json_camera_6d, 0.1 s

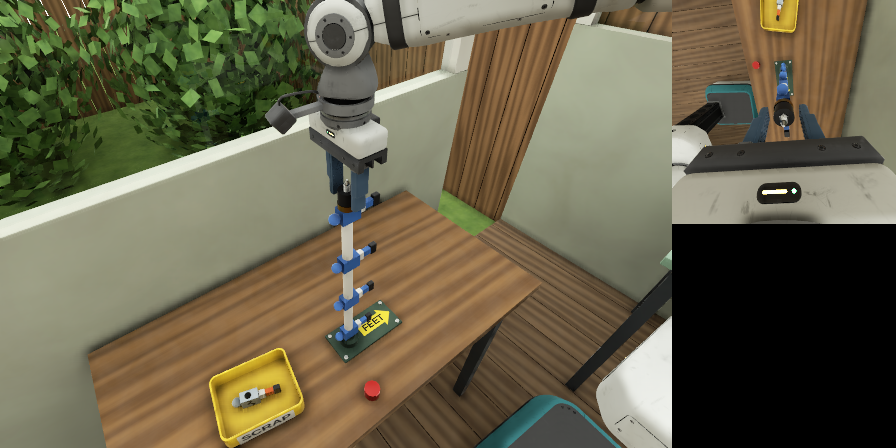R 17 -45 526, 3 73 68, -58 -54 61, 43. Camera 751, -3 -73 -68
{"arm": {"position": [0.017, -0.045, 0.526], "rotation": [-0.813, 0.416, -0.407, -0.581, -0.540, 0.609], "gripper": 0.043}}

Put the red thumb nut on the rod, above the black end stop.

{"arm": {"position": [0.016, -0.056, 0.516], "rotation": [-0.813, 0.418, -0.405, -0.581, -0.539, 0.610], "gripper": 0.059}}
